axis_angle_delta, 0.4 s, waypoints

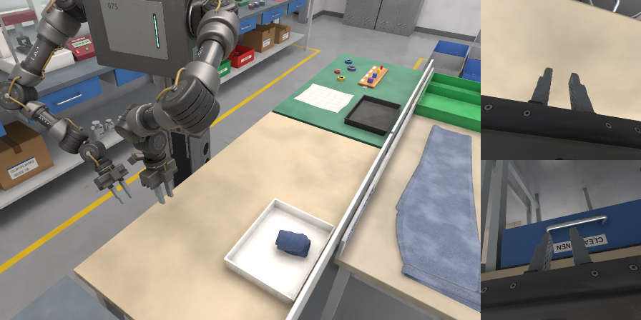R 304 -34 815, 16 62 -77, -97 25 0, 28. L 365 184 951, 4 15 -99, -97 25 0, 27. Base. Camera 1010 636 1692, -75 -24 -61, -33 94 3

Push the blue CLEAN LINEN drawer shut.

done
